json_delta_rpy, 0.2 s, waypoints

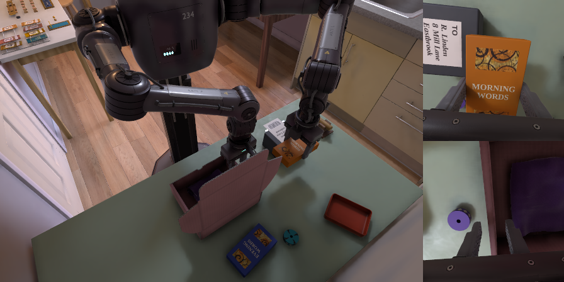R 425 73 79, 0 0 -100, 18 -98 0, 36. L 473 271 127, 0 0 -100, 99 17 0, 75. Base. Camera 847 -184 805, -59 23 -77, 40 92 -3

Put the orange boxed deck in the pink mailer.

{"right": {"position": {"x": -0.2, "y": -19.7, "z": 43.9}, "rotation": {"roll": -0.5, "pitch": 0.4, "yaw": 5.9}}, "left": {"position": {"x": -32.0, "y": -27.5, "z": 2.9}, "grip": 0.64}, "base": {"forward": -0.1, "left": 0.0, "turn_left": 0.0}}
